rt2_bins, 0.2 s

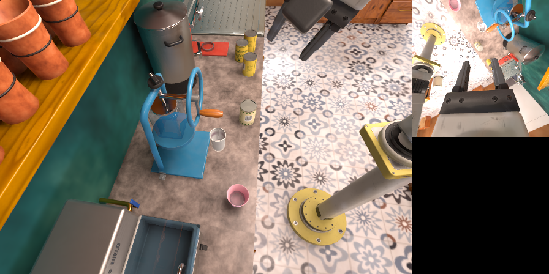R 512 -3 1386, 24 -21 -95, 79 -53 32, 40. Camera 630 240 1566, 3 -52 -85, -99 8 -8

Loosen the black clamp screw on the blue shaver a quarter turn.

0 162 112 120 102 135 173 105
